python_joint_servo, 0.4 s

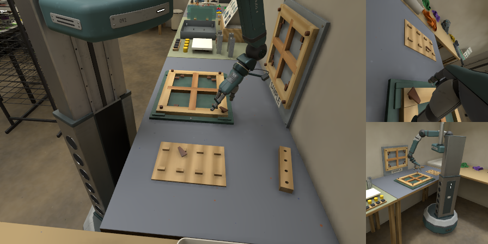R joints -58 83 75 61 158, 270 332 867, -23 6 -97, -26 -97 0, 70, tips 16 -12 123, 15 104 124, 6 43 74. Torso joints 900. Base. Camera 572 -390 1366, -45 65 -62, 82 57 1
arm.servo_j([-1.010, 1.450, 1.301, 1.072, 2.759])
arm.gripper.move(0.070)
arm.move_thumb(0.016, -0.012, 0.123)
arm.move_index(0.015, 0.104, 0.124)
arm.move_middle(0.006, 0.043, 0.074)
torso.move(0.900)
base.move(0.000, 0.000, 0.000)

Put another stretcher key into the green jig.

arm.servo_j([-0.996, 1.496, 1.243, 1.090, 2.693])
arm.gripper.move(0.044)
arm.move_thumb(0.016, 0.009, 0.125)
arm.move_index(0.015, 0.087, 0.125)
